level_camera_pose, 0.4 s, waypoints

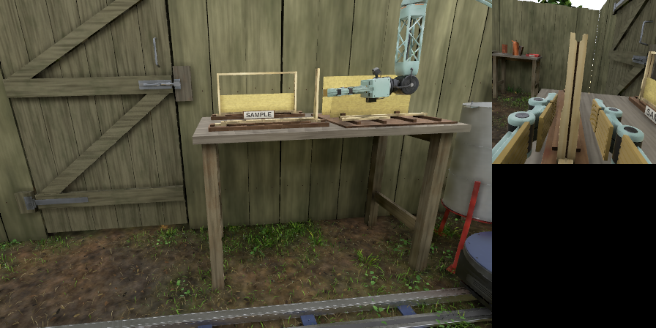R 379 60 1250, -100 7 -5, -5 3 100, 50. Base. Camera 1007, -1 30 96, 100 3 0
R595515563400507495495503600050 B500500500

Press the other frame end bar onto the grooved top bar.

R607515563405520475474498597050
